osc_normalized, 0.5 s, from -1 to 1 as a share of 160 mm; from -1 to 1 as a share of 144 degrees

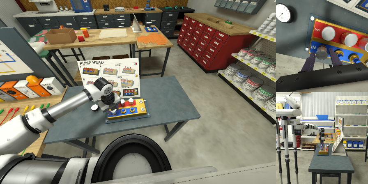R 551 110 83, 1 0 -100, 51 -86 0, 44. Base. Head -7 50. Camera 247 -10 606, 64 -8 -76, -12 -99 0

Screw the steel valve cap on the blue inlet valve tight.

[0.000, 0.000, 0.000, -0.002, -0.001, 0.445, 0.19, 0.000, 0.000, 0.000, 0.000, 0.000]
